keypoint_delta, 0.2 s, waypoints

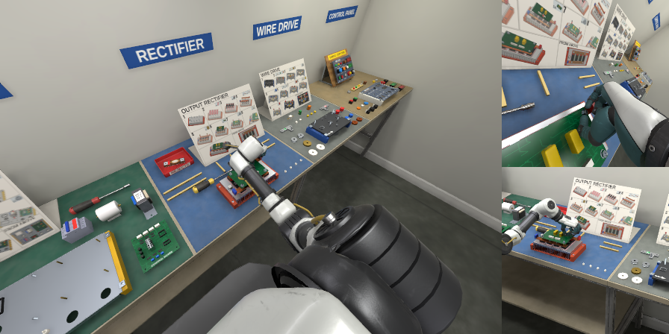R 14 616 597, 2 100 8, 22 -9 97, 7, tips 17 31 106, 18 63 108, 7 44 69, -10 40 61, -21 39 55. Base. Head -40 48. Camera 699, 0 74 67, 100 0 0

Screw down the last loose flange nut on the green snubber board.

R502498501502500505488501498t500500500i500499500m500500503r500499502l501500503 B500500501
